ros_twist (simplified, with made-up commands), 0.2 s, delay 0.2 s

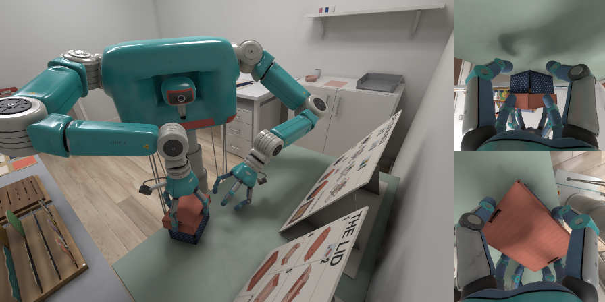R 395 -51 77, 1 0 -100, -82 57 -1, 119, tips 0 -66 123, 49 0 123, 0 66 123, -52 0 123. L 366 72 45, 13 -70 -70, 61 61 -50, 67, tips 0 40 123, 40 0 123, 0 -40 123, -40 0 123. Base. Camera 829 -44 508, -82 23 -52, 30 95 -5

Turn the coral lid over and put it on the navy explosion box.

right_twist: {linear: {x: 0.000, y: 0.000, z: 0.000}, angular: {x: 0.00, y: 0.00, z: 0.00}}
right_gripper: {position: 0.126}
right_thumb: {thumb_x: 0.000, thumb_y: -0.019, thumb_z: 0.002}
right_index: {index_x: 0.090, index_y: 0.000, index_z: 0.000}
right_middle: {middle_x: 0.000, middle_y: 0.014, middle_z: 0.000}
right_ring: {ring_x: -0.084, ring_y: 0.000, ring_z: 0.000}
left_twist: {linear: {x: 0.000, y: 0.000, z: 0.000}, angular: {x: 0.00, y: 0.00, z: 0.00}}
left_gripper: {position: 0.067}
left_thumb: {thumb_x: 0.000, thumb_y: 0.000, thumb_z: 0.000}
left_index: {index_x: 0.000, index_y: 0.000, index_z: 0.000}
left_middle: {middle_x: 0.000, middle_y: 0.000, middle_z: 0.000}
left_ring: {ring_x: 0.000, ring_y: 0.000, ring_z: 0.000}
cmd_vel: {linear: {x: 0.000, y: 0.000}, angular: {z: 0.00}}
